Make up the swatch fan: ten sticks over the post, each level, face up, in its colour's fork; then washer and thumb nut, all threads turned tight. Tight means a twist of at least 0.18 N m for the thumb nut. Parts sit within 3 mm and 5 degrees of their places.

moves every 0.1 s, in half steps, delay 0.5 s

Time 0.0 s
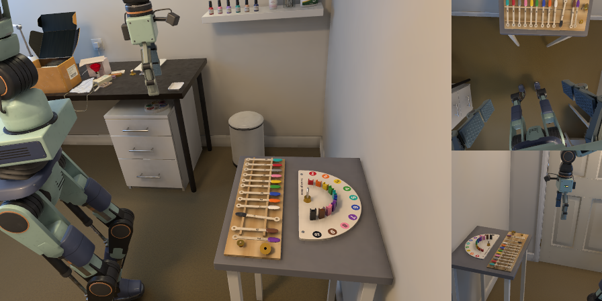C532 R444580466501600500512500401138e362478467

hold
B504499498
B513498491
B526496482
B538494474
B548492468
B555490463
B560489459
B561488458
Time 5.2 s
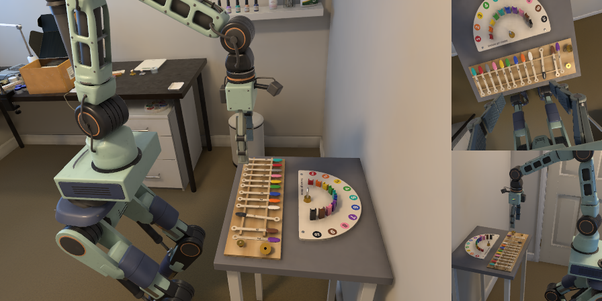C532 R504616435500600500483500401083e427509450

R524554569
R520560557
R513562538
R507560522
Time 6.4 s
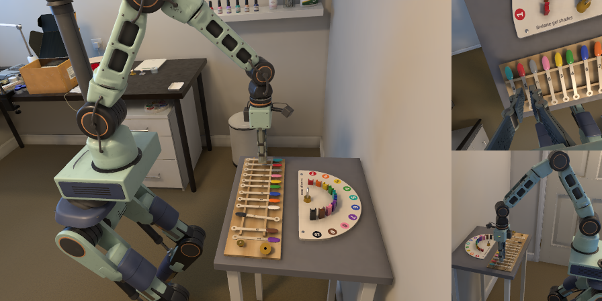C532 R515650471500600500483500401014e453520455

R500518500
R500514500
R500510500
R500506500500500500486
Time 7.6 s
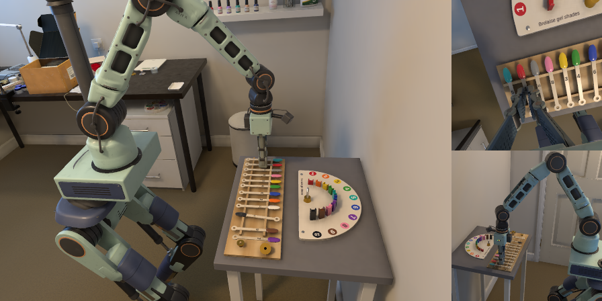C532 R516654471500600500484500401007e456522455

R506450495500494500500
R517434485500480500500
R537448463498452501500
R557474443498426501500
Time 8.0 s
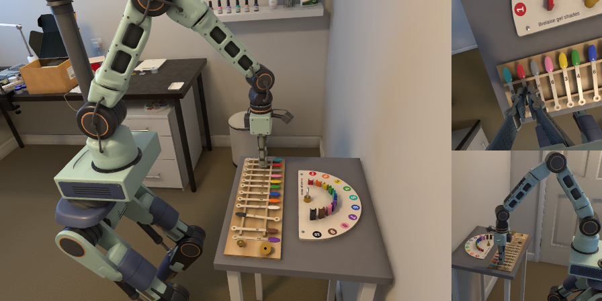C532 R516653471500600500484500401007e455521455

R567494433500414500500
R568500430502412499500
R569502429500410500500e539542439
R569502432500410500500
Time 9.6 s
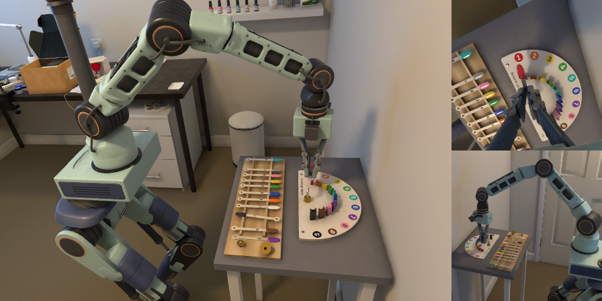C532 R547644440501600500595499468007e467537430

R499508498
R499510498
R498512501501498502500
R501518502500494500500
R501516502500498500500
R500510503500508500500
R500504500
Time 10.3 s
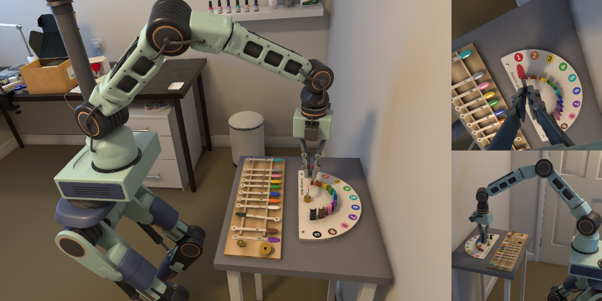C532 R547645440501600500595499468007e468537430

R500502500502494499500
R499502498
R499502498500506500500
R499504498500510500500
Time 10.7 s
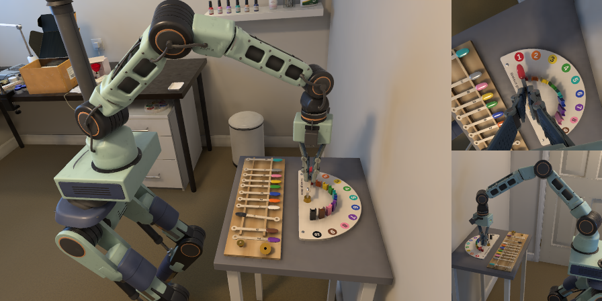C532 R547648440500600500595500468007e469539430

R500504500500500500500
R498504501500496500500
hold
R500500500501498502500
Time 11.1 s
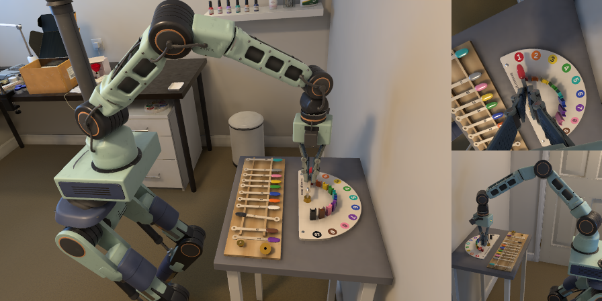C532 R546648440500600500595499469007e469538430

hold
R500500500500500500500
R501502502
R500506500
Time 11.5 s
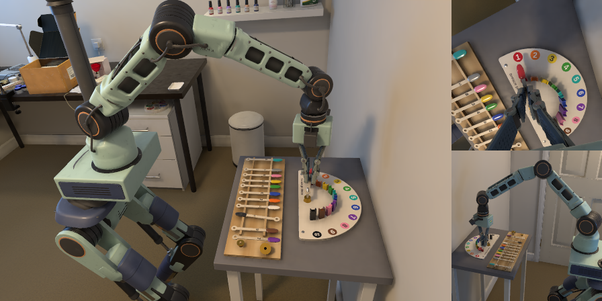C532 R547649440501600500595499467007e469539430

R498510501
R498512501
R500512500
R501512502
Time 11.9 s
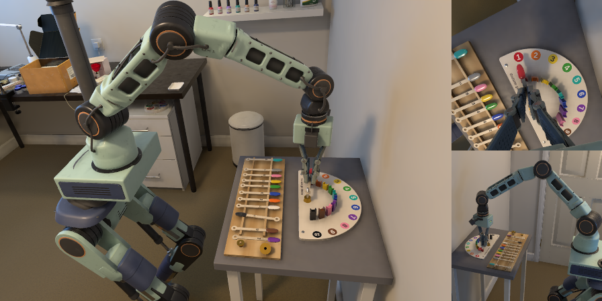C532 R547649440500600500595500468007e469539430

R501508502500500500510
R500504500500500500507
hold
hold
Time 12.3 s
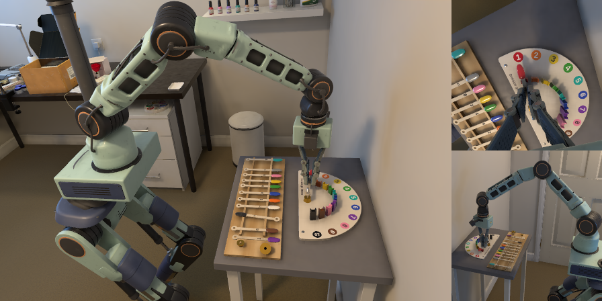C532 R546651440500600500595500468007e470540430

R500492500
R500480500
R493460498500508500500
R480440493500524500500
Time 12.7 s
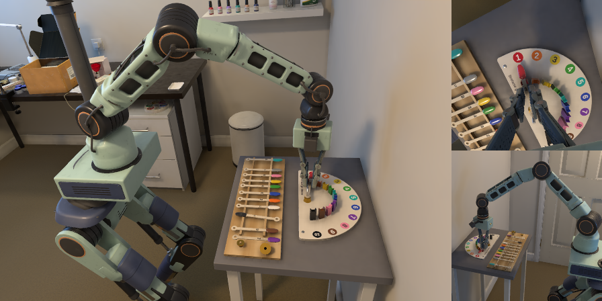C532 R546653440500600500595500468014e470540430

R456444488500546500500
R431472481500572500500
R416492477500590500500
R411498477500594500500
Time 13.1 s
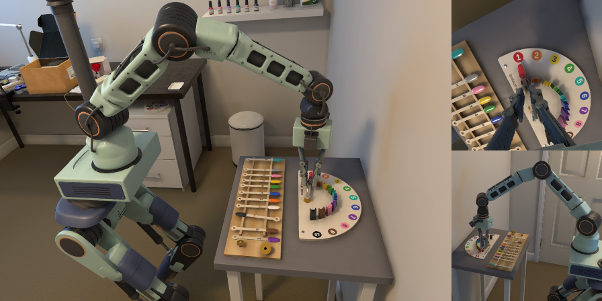C532 R546650440500600500595500467014e468538430

R412500475501594502500
R412500475501594502500
R422512478501582502500
R438534484500566500500
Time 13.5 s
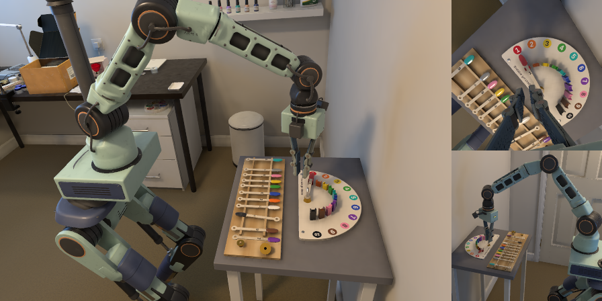C532 R535641437501600500572499431014e456526434

R462546489500544503500
R484540495500518503500
R494526499
hold
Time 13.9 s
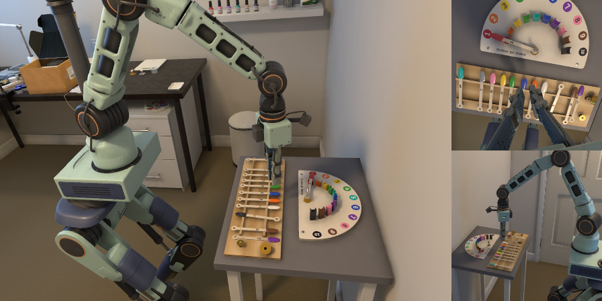C532 R516641431501600500510500401014e444517439

R500500500500500500500
hold
hold
R502510499
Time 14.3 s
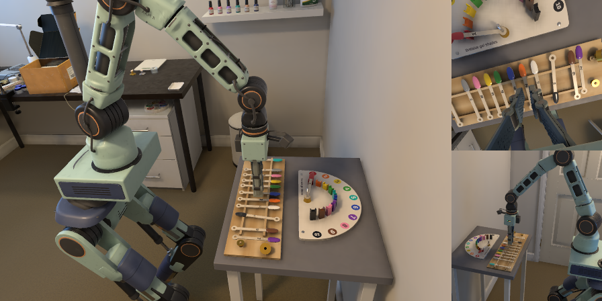C532 R508649429501600500483500401014e446518438

R502518499
R500518500
R500514500
R500510500
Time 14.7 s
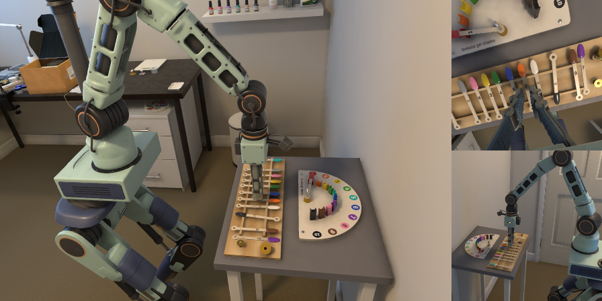C532 R508650429501600500483500401014e446518438

R500506500500500500486e501504492
hold
hold
hold
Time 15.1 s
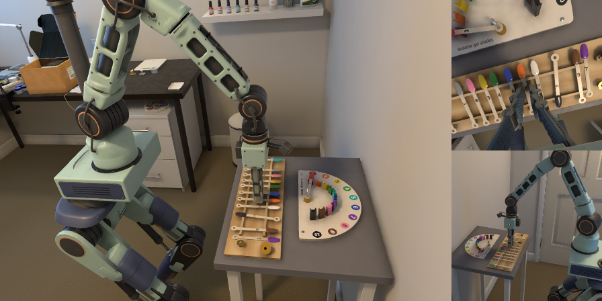C532 R508653429501600500483500401014e449519438

hold
hold
R500498500
R500488500
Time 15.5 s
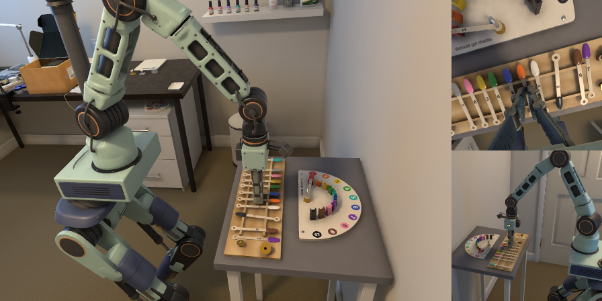C532 R508654429501600500483500401007e449520437

R500476500
R506454501500496500500
R518440504500488500500
R547450510500466500500
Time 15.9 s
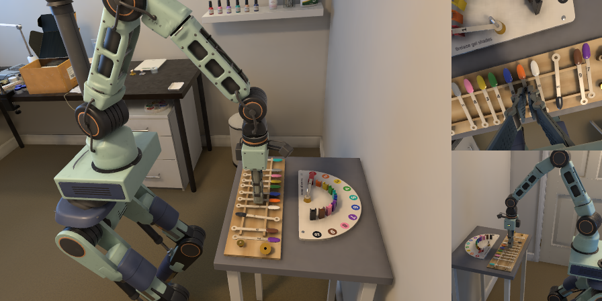C532 R508654429501600500483500401007e449520437

R576470516500442500500
R591488519500432503500
R594498520500430500500
R597502520499428498500
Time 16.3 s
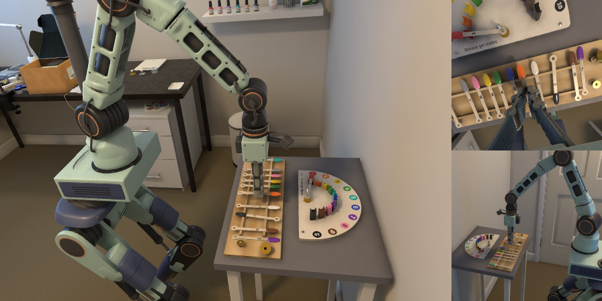C532 R510645429501600500487500401007e444517438

R594502520500428497500
R587504520500434497500
R573506515500444497500
R547512510499464498500
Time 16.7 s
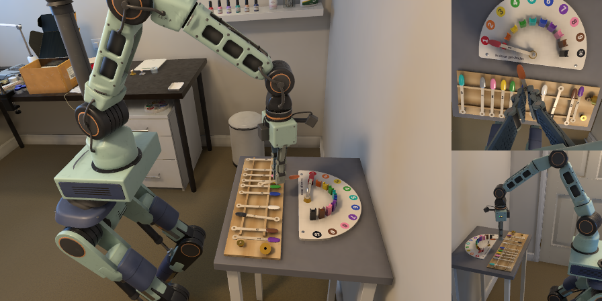C532 R528640433499600500535500406007e454524435

R521518505499484498500
R506512501
R502504499
R499500498500500500500
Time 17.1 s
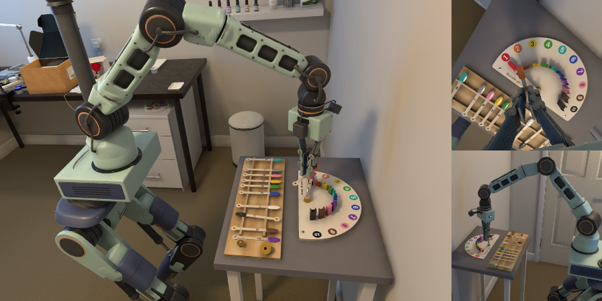C532 R547641437500600500575500434007e467536432

R500500500
hold
R500502500
R500504500
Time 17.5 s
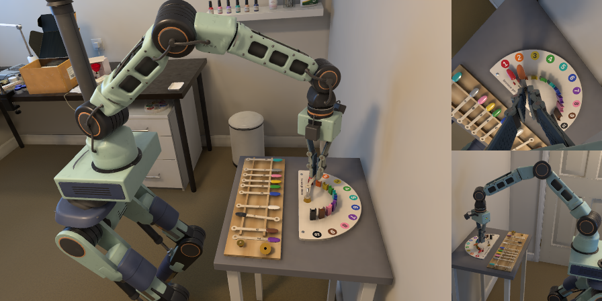C532 R550644438500600499580499440007e470539432

R500508500
R500512500
R500516500500496500500
R503518500500494500500
R501512502502504499500
R500506500502512499500
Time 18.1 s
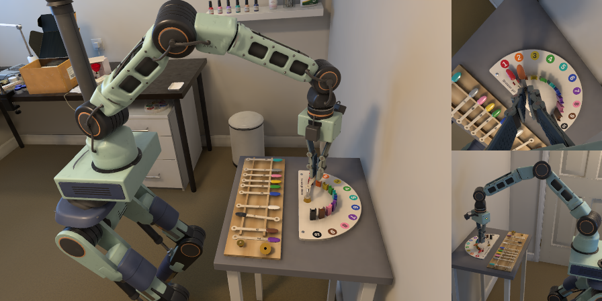C532 R550645438500600499580499440007e470539432

R499502498500500500500
R499502498500490500500
R499502498500498500500
R499500498500510500500
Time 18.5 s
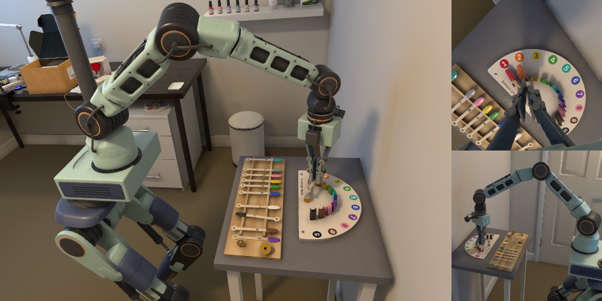C532 R550648438500600500580500440007e471540432

R500502500500506500500
R498504501500498500500
R500504503500496500500
hold
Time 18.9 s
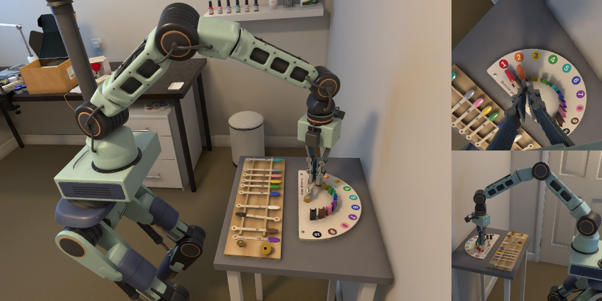C532 R550648438501600500581499441007e471540432

hold
R500506500
R500512500
R500516500
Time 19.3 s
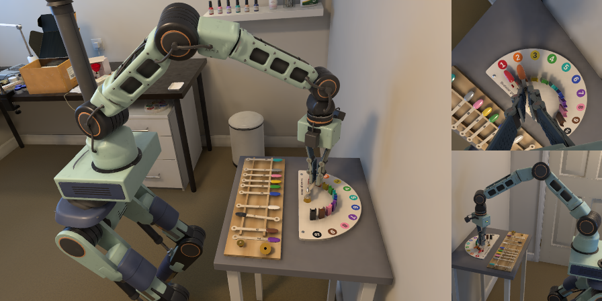C532 R550649438501600500580499440007e471540432

R500514500500500500510
R500508500500500500507
hold
hold
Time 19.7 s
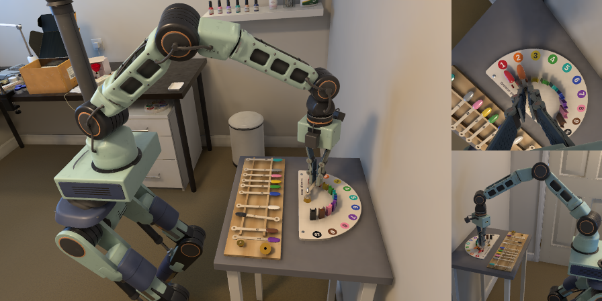C532 R550650438501600500580499440007e471541432

R500498500
R500488500
R498474501
R488456504500510500500
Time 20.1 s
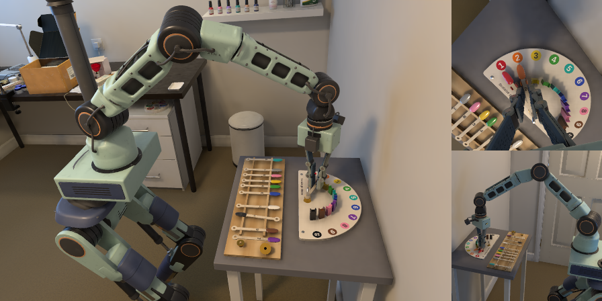C532 R550652438501600500580499440014e472542431

R473444507500522500500
R446456518500544500500
R419480528501566502500
R407494532501578502500
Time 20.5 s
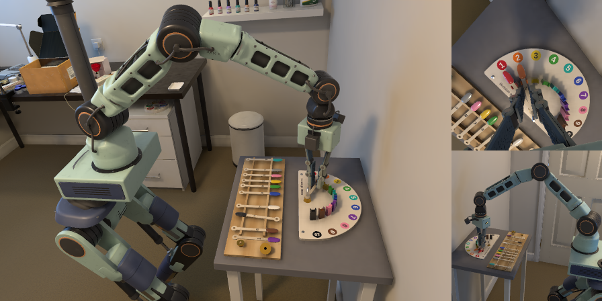C532 R550649438501600500580499440014e471540432

R405498530500580500500
R407502529501576502500
R411508528501574502500
R431526521500558503500
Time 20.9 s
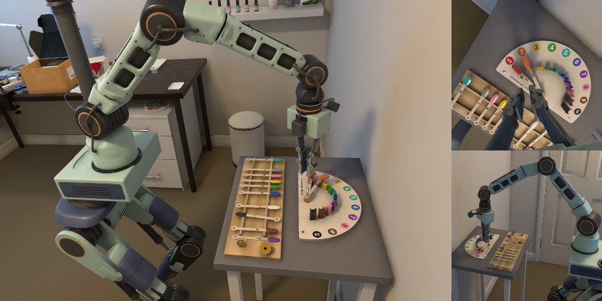C532 R539641442501600500557499418014e461529436

R455542516500538503500
R479542508501520502500e512506496
R492530503
R497516500
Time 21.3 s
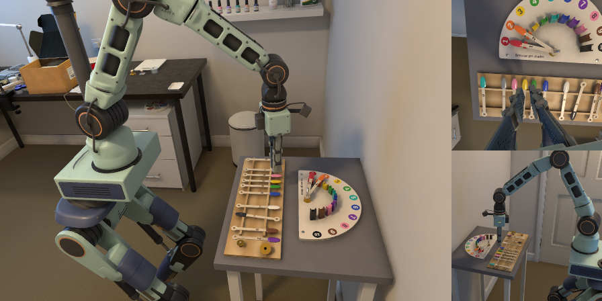C532 R518641448502600500501500400014e448518445

hold
hold
R502506499
R502516499
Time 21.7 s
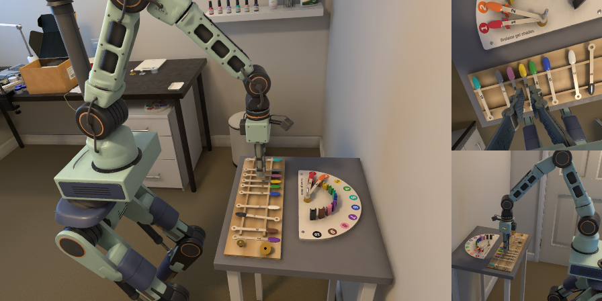C532 R512649450501600500483500402014e449518446

R500518500
R500514500
R500508500
R500506500498500501486
hold
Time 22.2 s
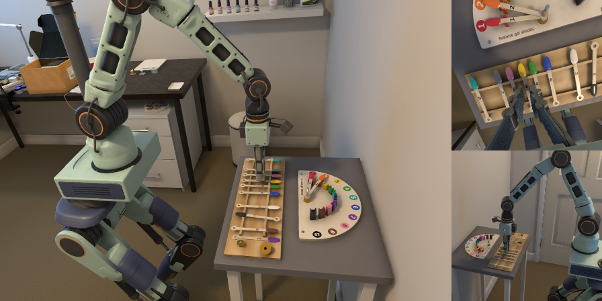C532 R512651450501600500483500401014e450519445

R500500500500500500500
R500500500
hold
hold
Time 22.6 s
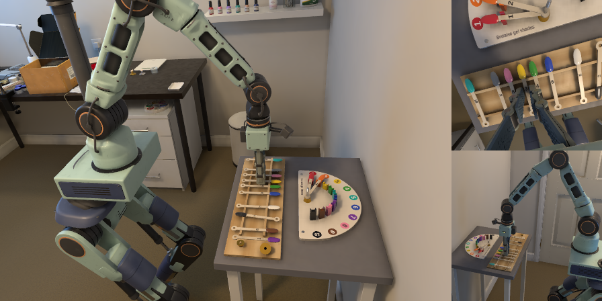C532 R512654450501600500483500401014e452520445

R500498500
R500488500
R500476500
R506452498500496500500
